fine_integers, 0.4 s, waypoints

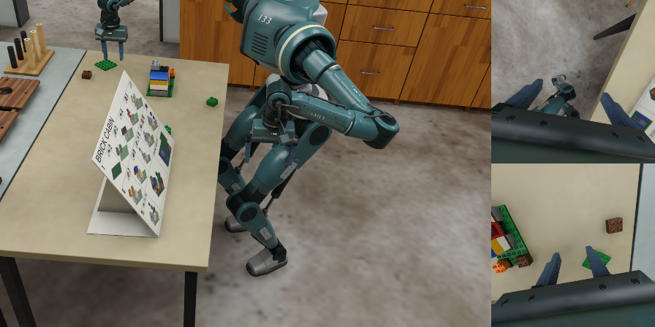R 506 -392 851, 0 1 -100, 92 -39 -1, 48. L 249 419 924, -1 0 -100, 92 -40 -1, 110. Base. Camera 819 1332 1802, -37 -67 -64, -91 40 10
50588,-39223,85058,-26101,-17308,-12,4810,24884,41864,92441,-26212,-17185,62,11000,0,0,0

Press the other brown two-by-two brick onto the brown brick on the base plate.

59186,-41342,83388,-26213,-17292,-57,4898,24889,41869,92424,-26216,-17184,66,11000,-6,-4,-2
